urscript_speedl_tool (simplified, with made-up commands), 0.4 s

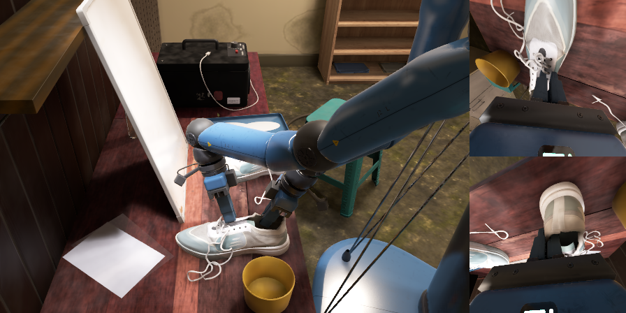R 89 768 759, -42 91 4, -13 -1 -99, 8. L -6 745 749, 30 89 -33, 6 33 94, 9. Base. Camera 825, 1 60 80, 100 -1 0

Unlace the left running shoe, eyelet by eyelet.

right: speedl(in_tool([0.000, 0.000, 0.000, 0.00, 0.00, 0.00]), a=5)
right: rq_move(255)
left: speedl(in_tool([0.006, 0.002, 0.005, 0.00, 0.00, 0.00]), a=5)
left: rq_move(254)
set_base([0.000, 0.000, 0.000])
